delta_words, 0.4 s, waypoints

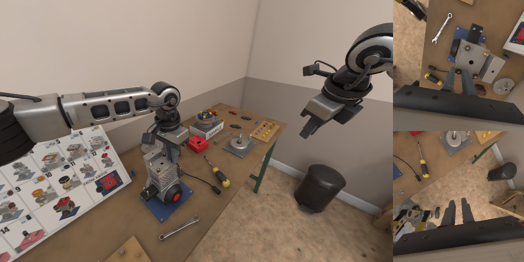R 300 222 332, 6 95 29, 87 -20 46, 15. L -79 341 356, 0 100 -1, -80 1 60, 17. Base. Camera 540, 0 55 83, 100 0 0

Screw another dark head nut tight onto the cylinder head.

R right 0 L left 1 ccw 54 B500500500
